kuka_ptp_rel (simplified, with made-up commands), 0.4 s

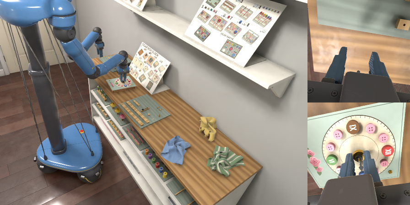R joints -38 22 77 -1 -99 -61, 467 80 857, 1 -1 -100, 99 15 0, 20. L joints 45 1 113 1 -110 -31, 336 472 904, 6 4 -100, 25 -97 -3, 44. Torso joints 730. Base. Camera 117 -1449 1862, 31 73 -61, 94 -32 10

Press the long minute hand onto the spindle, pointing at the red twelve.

R: PTP_REL {A1 0.29, A2 0.00, A3 3.75, A4 0.00, A5 -3.74, A6 0.67}
R: GRIP(23.8)
L: PTP_REL {A1 0.01, A2 -0.03, A3 0.07, A4 0.00, A5 -0.02, A6 -0.01}
